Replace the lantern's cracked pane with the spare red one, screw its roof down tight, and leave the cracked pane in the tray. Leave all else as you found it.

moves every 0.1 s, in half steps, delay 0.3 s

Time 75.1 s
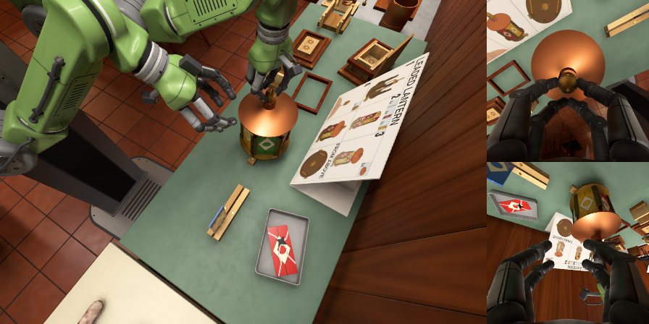C565 R487598325564577503497500600047t518468647i518532646m482531647r482469647e386593302 L511614353500600500414500449024t519519647i518480647m482494647r482507647e439575366

L516498499500620500500
L515496495500620500500i500529486m500530482r500470482
L513496492500620498500
L512496488500620498500
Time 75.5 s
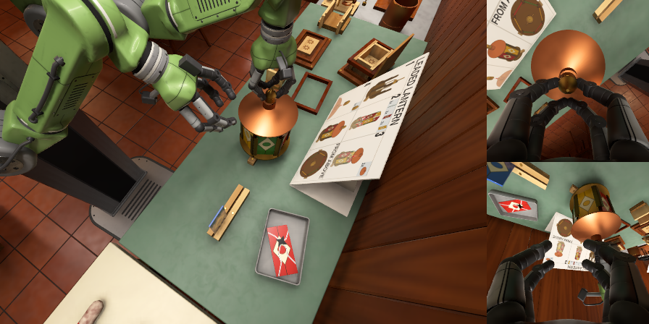C565 R487598325564577503497500600047t518468647i518532646m482531647r482469647e386593302 L514614353500600500400500502020t519517646i518481646m482495647r482505647e441571366

Re502498500 L509496484500622498500e513490493
L505496483500622498500e511498492
L500496480500620498500e506498491
L496496480502620500500e504498491
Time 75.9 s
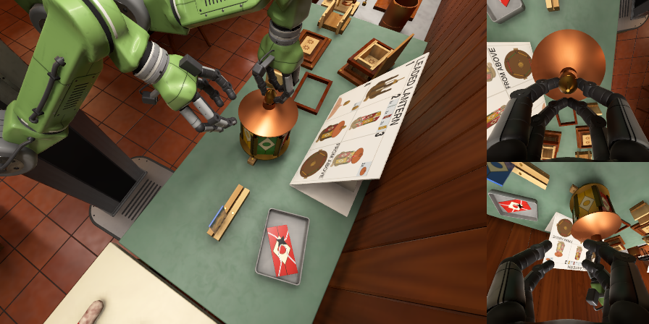C565 R487598325564577503497500600047t518468647i518532646m482531647r482469647e386593302 L517614352500600500439500579020t519518646i518482646m482495647r482505647e443567365

L492496479502620500500e502502491
Re504498499 L488496482500620500500e500506492
L485496485500622500500e495502495
L481496487500622500500e491500496
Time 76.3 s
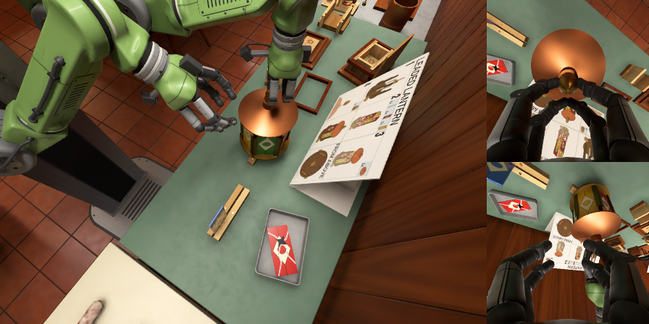C565 R487599325564577503497500600047t518468647i518532646m482531647r482469647e386593302 L518614348500600500523500597020t519518646i518482646m482495647r482505647e443567364

L480496490500620500500e489502498
L479496494500620500500e487502498
L477496498500620500500e486504501
L478498502500620500500e486504503
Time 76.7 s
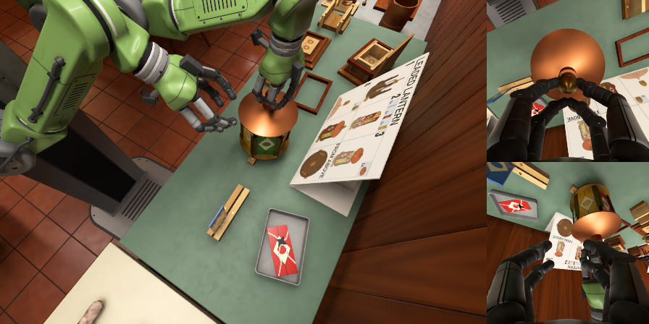C565 R487598325564577503497500600047t518468647i518532646m482531647r482469647e385593302 L516614345500600500590500543020t519518646i518482646m482495647r482505647e441568363

L479498506502620500500e487504505
L481496510502620500500e489504504
L484496513500622500500e491506506
L486496515500622500500e493504507
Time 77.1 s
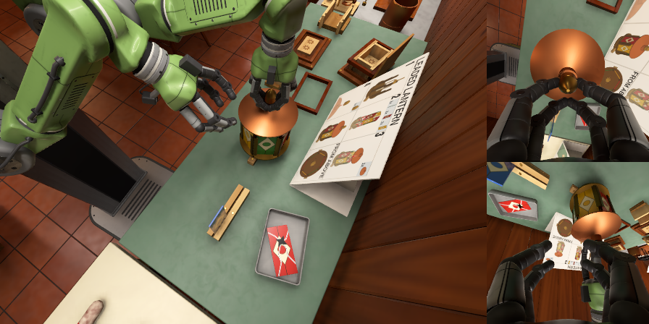C565 R487598325564577503497500600047t518468647i518532646m482531647r482469647e385592302 L512614345500600499590500457020t519518646i518482646m482495647r482505647e438569363

L491496516500620500500e495504507
L494496513500598500500t500489496i500516494m500517491r500482491e499500506
L495496507500550500500t500499500i500502500m500502500r500498500
Lt500501500i500499500m500499500r500501500
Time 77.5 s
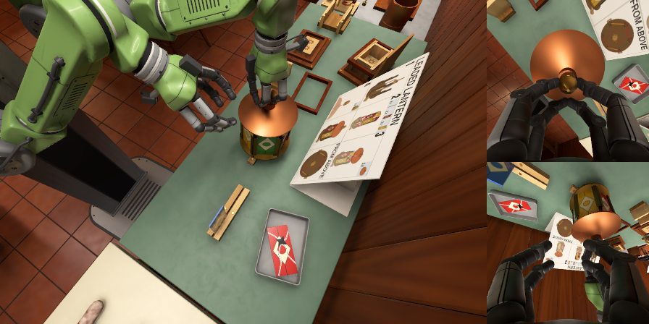C565 R487598325564577503497500600047t518468647i518532646m482531647r482469647e385593302 L509614348500600500523500403020t519518646i518482646m482495647r482505647e436570365

L496498499502502498500t500501500i500499500m500499500r500501500
L497498496500480500500t500502499i500499499m500499499r500501499
L498498488500432500500t500502499i500498499m500498499r500502499
L501498484500394500500t500508500i500492500m500490499r500511499
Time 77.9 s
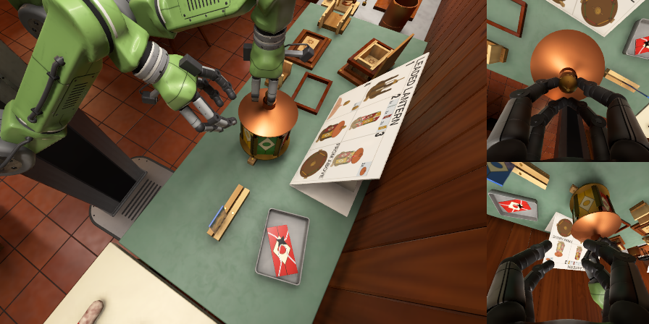C565 R487598325564577503497500600047t518468647i518532646m482531647r482469647e385593302 L509614349500600500490500401024t519520647i518480647m482493648r482507648e435570365

L505500483500380500500t500509500i500491500m500483499r500517499e515512491
L507498484500378500500t500505501i500494501m500484500r500515500e513502492
L510498486500378500500t499500500i500499500m500490500e515498493
Re502498500 L512496490500380500500t500497500i500503500e519504492
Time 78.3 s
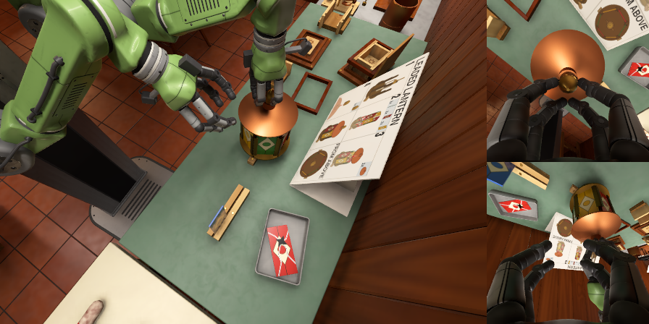C565 R487598325564577503497500600047t518468647i518532646m482531647r482469647e385593302 L510614347500600500542500409034t519525646i518475646m482488646r482512647e438573364

L513498493500380500500t500497500i500504500e519502494
L514498497500380500500
L515498503500378500500e518502499
L516498507500378498500e516500501
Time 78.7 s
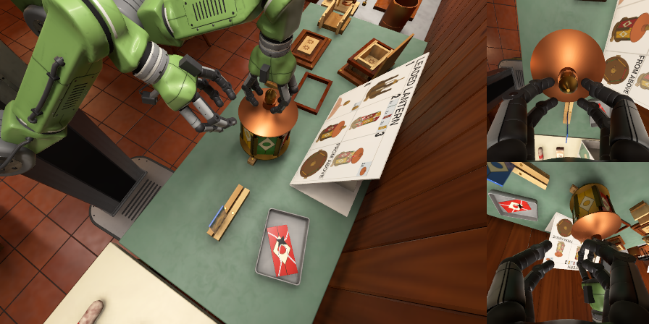C565 R487598325564577503497500600047t518468647i518532646m482531647r482469647e385593302 L513614344500600500597500476038t519527646i518473647m482475646r482524647e441573363

L512498510500380498500e511496504
Re502498500 L508498513500380500500e513502504
L505498513500378500500e511504504
Re502498500 L503498516500378500500t500495500i500505500m500505500r500495500e507504507
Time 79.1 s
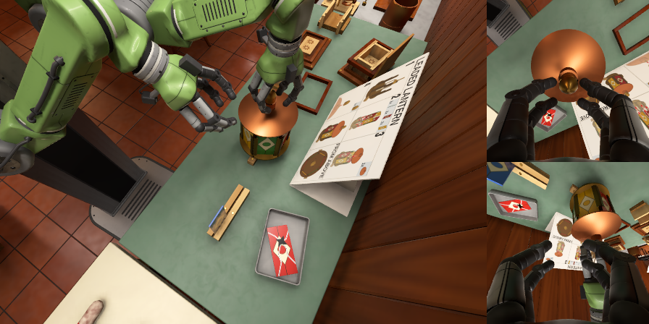C565 R487599325564577503497500600047t518468647i518532646m482531647r482469647e385593302 L516614345500600500579500561034t519525646i518475647m482475646r482525647e444573363

L499496518500378500500e501502508
L493498518500380500500t500495500i500505500r500495500e498500509
L489498516500380500500t500495500i500505500m500505500r500495500e493500507
L486498515500380500500t499500500i500502500m500505500r500495500e491500508
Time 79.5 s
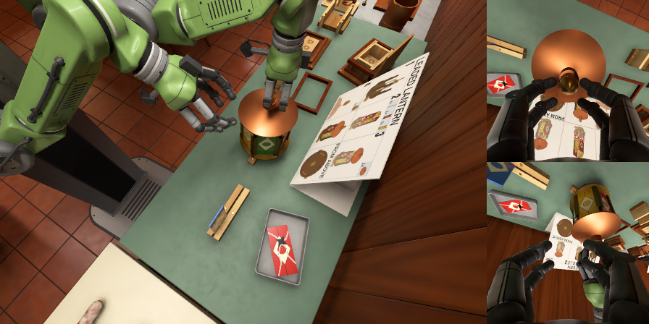C565 R487598325564577503497500600047t518468647i518532646m482531647r482469647e385592302 L518614349500600500502500600030t519523646i518477647m482477646r482523647e445573364

L484498511500380500500t500501500i500501500r500495500e489500506
Re509508502 L481498508500380500500m500505500r500495500e487498505
L481498506500378500500m500505500r500495500e485500505
L480500502500380500500m500505500r500495500e486504503
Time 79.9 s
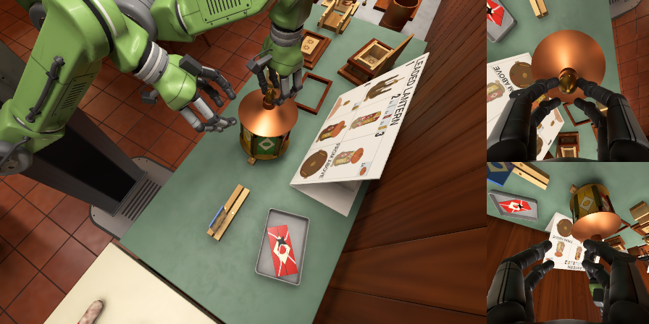C565 R487598325564577503497500600047t518468647i518532646m482531647r482469647e385591302 L516614352500600500424500564025t518520647i518480647m482483646r482517647e443573366

Re502496500 L479496498500380500500i500501499m500505500r500495500e490512500
Re502496500 L481498495500402500500m500505500r500495500e494518499
L489498496500448500500m500505500r500495500
Lm500505500r500495500
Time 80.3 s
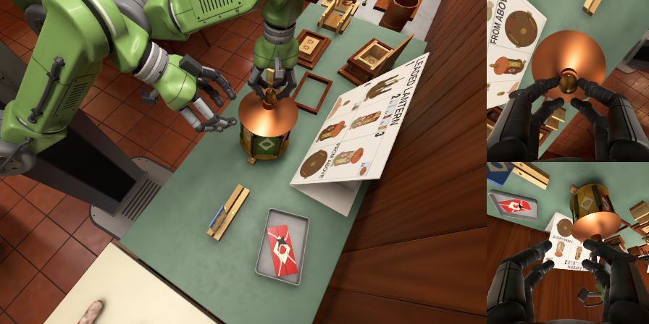C565 R487598325564577503497499600047t518468647i518532646m482531647r482469647e385593302 L513614353500600500402500481026t519521647i518480647m482488647r482511647e439575366

Lt500496499i500505498m500504498r500496498
L496498499500500500500t500488496i500517494m500514492r500485492
Lt500481492i500527489m500523486r500476485
Lt500480491i500529487m500526484r500473483
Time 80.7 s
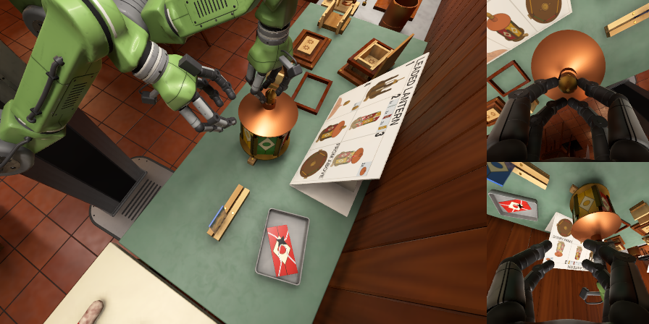C565 R487598325564577503497500600047t518468647i518532646m482531647r482469647e385592302 L511614353500600500414500449027t519521647i518479647m482493647r482507647e439576366

Li500529487
hold
hold
L496494499
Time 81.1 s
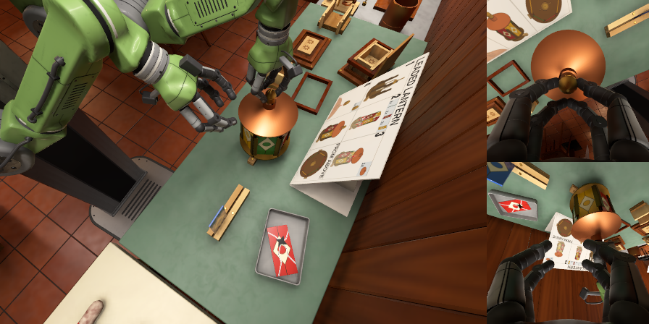C565 R487598325564577503497500600047t518468647i518532646m482531647r482469647e385592302 L511614353500600500414500449021t519518646i518481646m482494645r482505645e439576366

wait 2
L502494502500550500500
L511496502500600500500
L514496499500620500500
L514494497500622498500
Re502502500 L513496492500624498500e510466498
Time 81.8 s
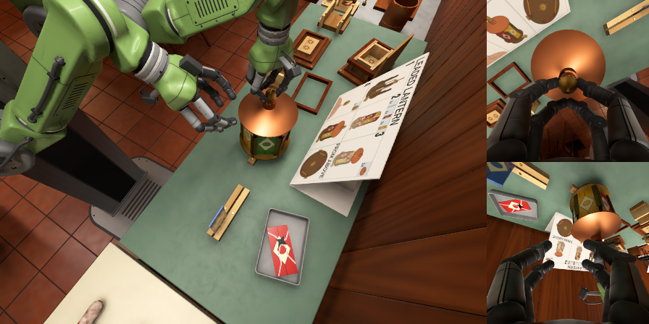C565 R487598325564577503497500600047t518468647i518532646m482531647r482469647e385592302 L512614353500600500404500471021t519518646i518481646m482494645r482504645e440574366

L512496488500622500500e513474495
L508496486500622500500e517488495
L505494483500620500500e515494493
L501496482500622500500e511496492
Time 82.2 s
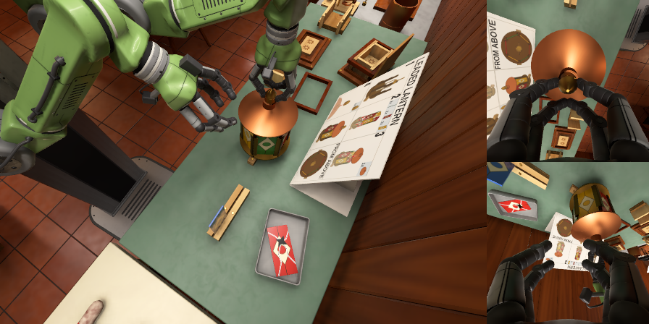C565 R487598325564577503497500600047t518468647i518532646m482531647r482469647e385593302 L516614353500600500417500556021t519518646i518481646m482494645r482504645e442568366

L498494480500622500500e507496493
L492494479500622500500e504500491
L488496480500622500500e502500491
L486496482500620500500e497500494
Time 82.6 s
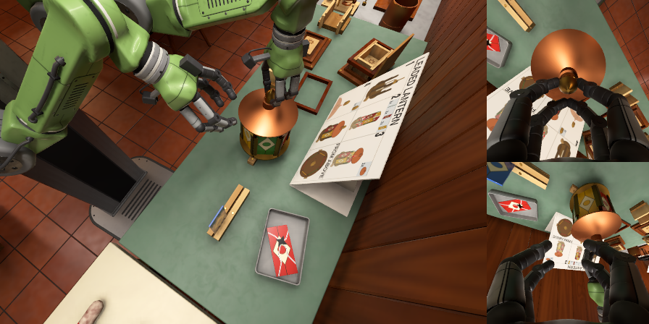C565 R487599325564577503497499600047t518468647i518532646m482531647r482469647e385593302 L518614349500600500492500600021t519518646i518481646m482494645r482504645e444568364

L483496485500620500500e493500495
L479494488500622500500e491502498
L478496492500622500500e489502498
L477496496500620500500e488502500
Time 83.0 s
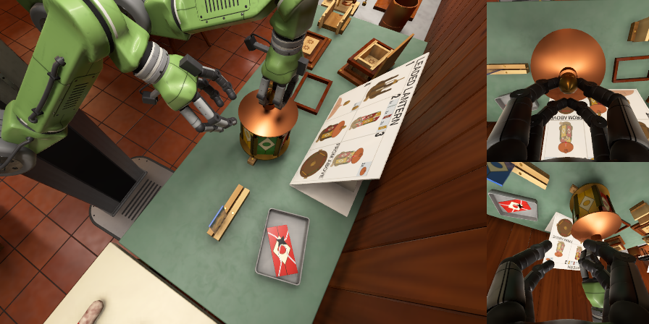C565 R487598325564577503497500600047t518468647i518532646m482531647r482469647e385593302 L517614346500600500572500569021t519518646i518482646m482494645r482504645e442568363

L478496500502620500500e488504502
L478496504502620498500e488504502
L479496508500622500500e487508505
L482496512500620500500e493506505
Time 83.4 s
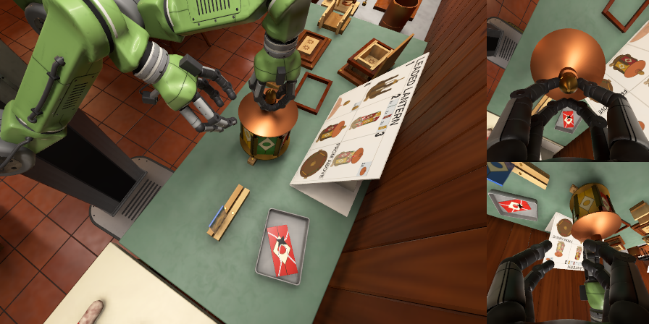C565 R487598325564577503497500600047t518468647i518532646m482531647r482469647e385593302 L513614344500600499599500487021t519519646i518482646m482494645r482504645e439569363

L486496513500620500500e493502505
L489496516502622500500e497500507
L493496516502614500500t500485494i500522491m500520489r500480489e499500506
L496496509500570500500t500495498i500508498m500507497r500493497e501500504
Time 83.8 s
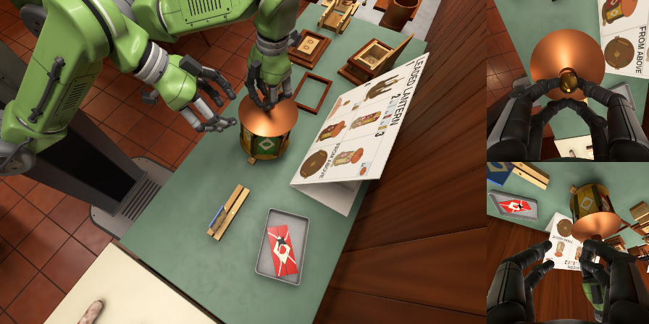C565 R487599325564577503497500600047t518468647i518532646m482531647r482469647e385593302 L510614347500600499552499415021t519519646i518482646m482494645r482504645e436570365

Lt500501500i500499500m500499500r500501500
L496496499500504500500t500501500m500499500r500501500
L495496497500494500500t500502500i500499500m500498500r500501500
L496498491500452500500t500502500i500499500m500498500r500502500
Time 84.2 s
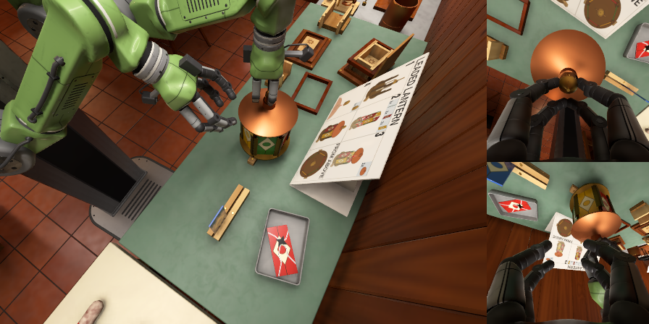C565 R487598325564577503497500600047t518468647i518532646m482531647r482469647e385593302 L509614349500600500490500401023t519519646i518481647m482494645r482505646e436570365

L499498484500406500500t500506500i500495500m500493500r500507500
L503498483500384500500t500506500i500492499m500485500r500515500e511514492
L507498484500378500500t500504501i500494500m500486501r500516501e511504492
Re502498500 L510498486500378500500t499500500i500499500m500489501e517504491
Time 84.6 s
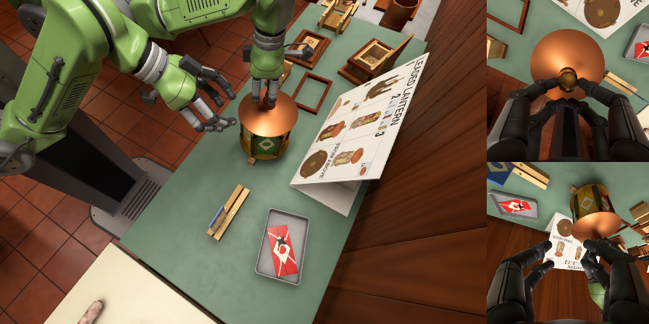C565 R487598325564577503497500600047t518468647i518532646m482531647r482469647e385593302 L509614348500600500513500401028t519522646i518478647m482491646r482508646e437572365

L510498488500380500500t499498500i500502500e515502493
L513498492500380500500e515498495
Re502498500 L516498497500380500500t500499500e520500496
Re502496500 L514498501500378500500e522506498
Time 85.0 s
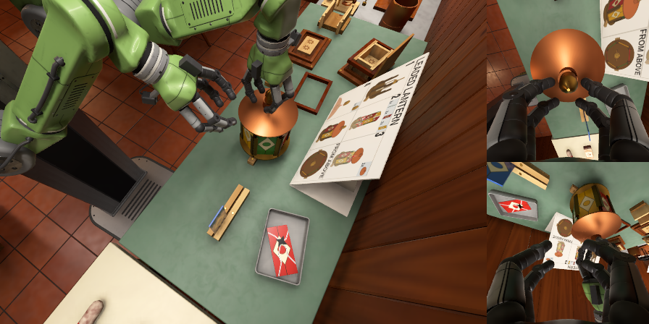C565 R487599325564577503497500600047t518468647i518532646m482531647r482469647e385593302 L511614345500600500585500448038t519526647i518473646m482477646r482523647e439573363

L513498506500378500500
L512498508500380500500e514498501
Re509504502 L510496510500380498500e511492504
Re507508503 L507496513500380498500e509498504
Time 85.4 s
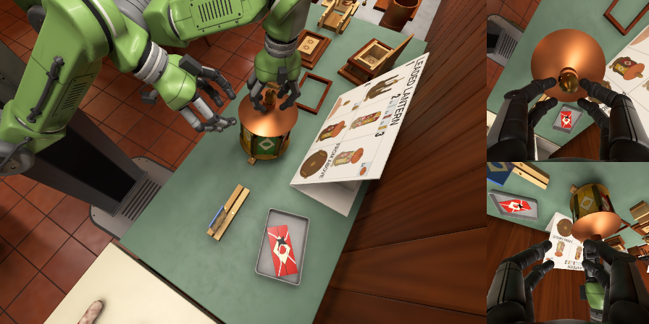C565 R487599325564577502497500600047t518468647i518532646m482531647r482469647e385592302 L515614345500600500594500534035t518525646i518474646m482475647r482524647e443574362

L503500516500380500500t500498500i500502500m500503500r500496500e507504507
L501498518500378500500t500495500i500504500m500505500r500494500e503500507
L497498519500378500500i500504500m500505500e501500508
L491498516500380500500t500495500i500504500m500505500r500494500e498504509
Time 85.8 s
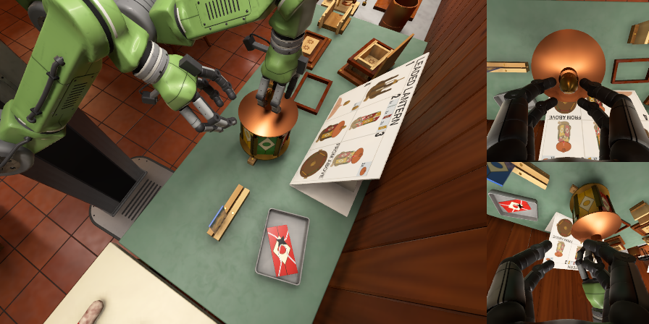C565 R487599325564577503497499600047t518468647i518532646m482531647r482469647e386593302 L517614347500600500533500594035t518525646i518474646m482475647r482524647e445573363

L486498515500380500500t500495500i500504500m500505500r500494500e495502507
R496498499 L484498511500380500500t501500500i500504500m500505500r500494500e491502506
Re500500500 L481496510500380500500t500501500i500499500m500505500r500494500e487498507
Re502502500 L481498506500378500500i500499500m500505500r500494500e485498505
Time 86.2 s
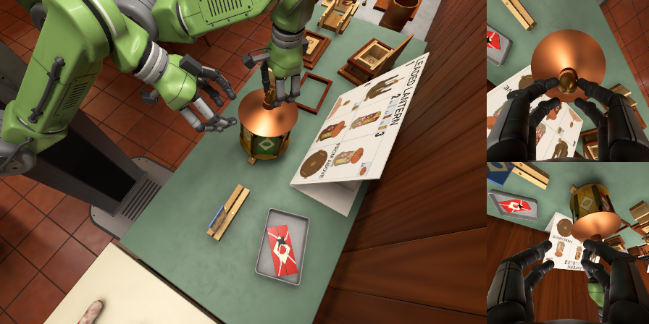C565 R487598325564577503497500600047t518468647i518532646m482531647r482469647e386593302 L517614351500600500447500585026t518520647i518479646m482481647r482518647e444574365

L480498504500378500500m500505500r500494500e488506502
L480498500500380500500m500505500r500494500e488514500
L479498496498388500500m500505500r500494500
L487496494498428500500m500505500
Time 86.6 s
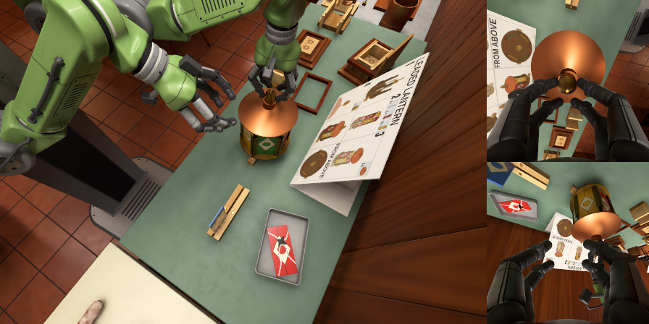C565 R487599325564577503497499600047t518468647i518532646m482531647r482469647e386593302 L514614353500600500401500512027t518520647i518478647m482487647r482511647e441574366

L493500497500474500500m500505500r500498499
Lt500495498i500508498m500507497r500492496
Lt500487495i500519493m500517491r500482490
Lt500480492i500528488m500526484r500472483
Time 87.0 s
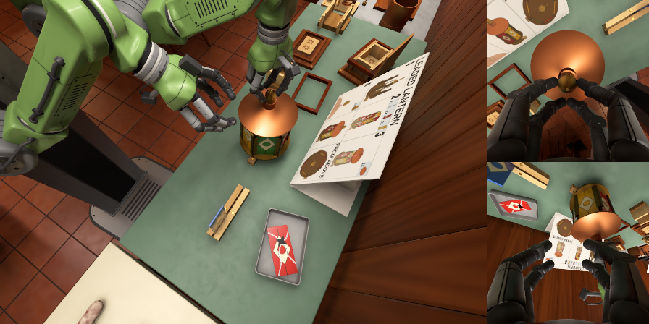C565 R487598325564577503497500600047t518468647i518532646m482531647r482469647e386593302 L511614353500600499414500449027t518520647i518478647m482491647r482506648e439577366

Lt500480491i500529486m500527483r500471481
L500496500500524500500t500472486i500539478m500536473r500462471
L507496503500566500500t500470483i500543474m500539469r500459467
L511496504500596500500t500469483i500543473m500540468r500459466
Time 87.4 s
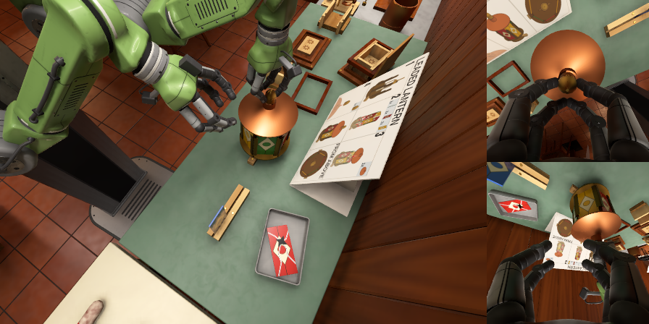C565 R487599325564577503497500600047t518468647i518532646m482531647r482469647e386593302 L511614353500600500414500449022t518518646i518480646m482494646r482504646e439577366

L512496500500606498500i500543473
L513496495500608498500r500459466
Re502502500 L513496493500608498500e509468496
L512494490500608498500
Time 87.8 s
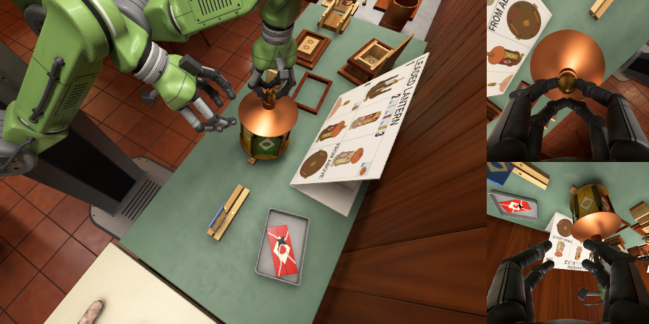C565 R487598325564577503497500600047t518468647i518532646m482531647r482469647e386593302 L514614353500600500400500508020t518517645i518481646m482494645r482503646e441574366

L510496486500608498500
L505496485500608498500e511490492
L503496483500608500500e511498492
L501496482500608500500e509502492
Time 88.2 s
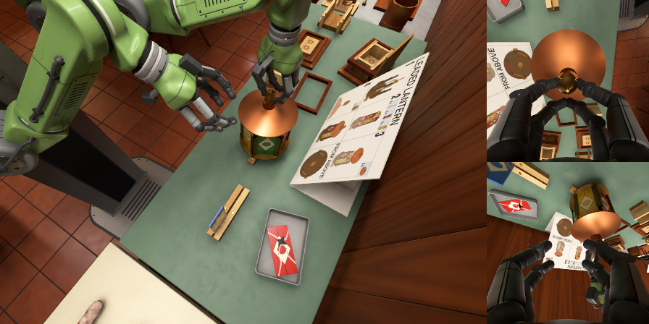C565 R487598325564577503497500600047t518468647i518532646m482531647r482469647e386594302 L517614352500600500436500577020t518517646i518481646m482494645r482503646e442568366

L496496480500608498500e504500491
L492494479500608498500e500500492
L488496482500608500500e500500492
L486496482500608500500e497500494
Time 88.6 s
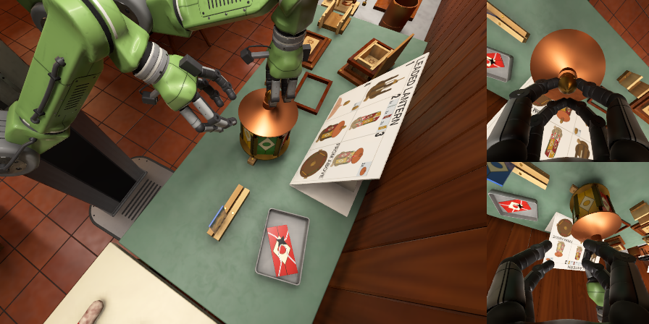C565 R487599325564577503497500600047t518468647i518532646m482531647r482469647e386594302 L518614349500600500511500599020t518517646i518481646m482494645r482503646e443568364

L483496485500606500500e495502495
L484496489500584500500e495502497
L488496492500542500500
hold
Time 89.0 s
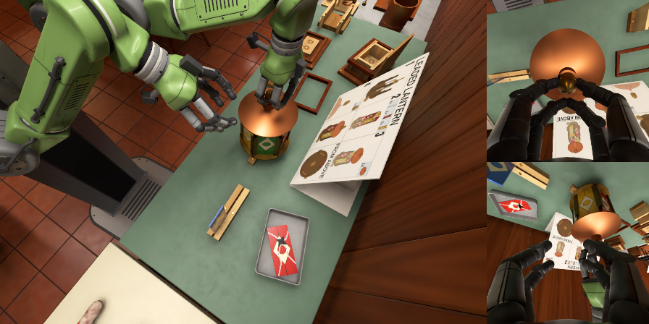C565 R487599325564577503497500600047t518468647i518532646m482531647r482469647e386594302 L517614345500600500579500561020t518517646i518481646m482494645r482503646e442568363

hold
hold
L491496496500514500500
L489496496500530500500
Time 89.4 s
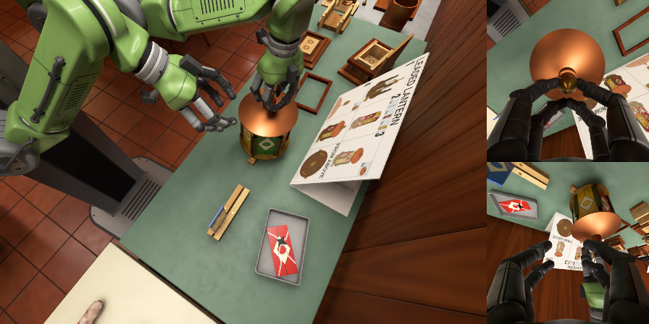C565 R487599325564577503497500600047t518468647i518532646m482531647r482469647e386594302 L516614345500600500589500545020t518517646i518481646m482494645r482503646e442568363

L489496496500536500500e498502498
Re502496500 L489496496500536500500e500506498
L487494496500538500500
L487496496500538500500
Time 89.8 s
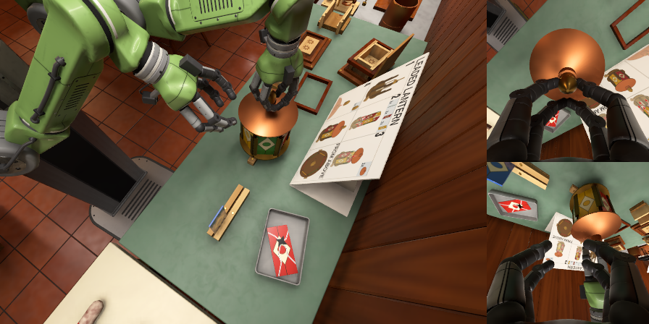C565 R487599325564577503497500600047t518468647i518532646m482531647r482469647e386594302 L515614345501600500596500528020t519517646i518481646m482494645r482503646e441568363

L487496496500536500500e498502498
L487496498500536500500e498502498
L487496498502538500500e500498500
L487496498502538500500e498500500
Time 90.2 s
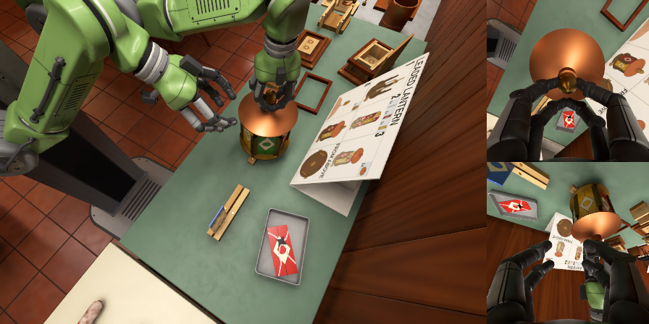C565 R487599325564577503497500600047t518468647i518532646m482531647r482469647e386594302 L514614344501600499600499500020t519517646i518482646m482494645r482503646e440568363

L488494500500536500500e498504500
L488494500500536500500e500500500
L488494502500538500500e498500500
L488494502500538500500e498504500
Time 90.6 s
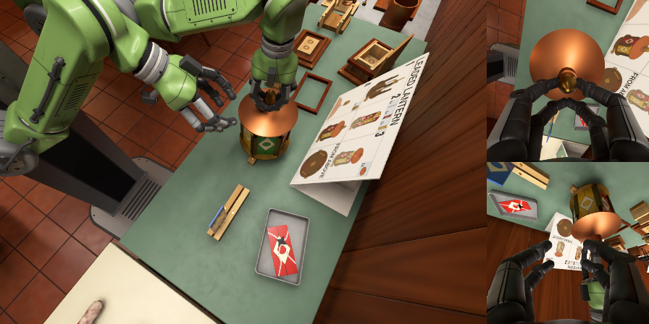C565 R487599325564577503497500600047t518468647i518532646m482531647r482469647e386594302 L513614344501600499596499472019t519517646i518482646m482494645r482503646e439569363

L488494502502538500500e498502500
L490494502502536500500e498496500
L490494502500528500500
L492494501500518500500e500502500
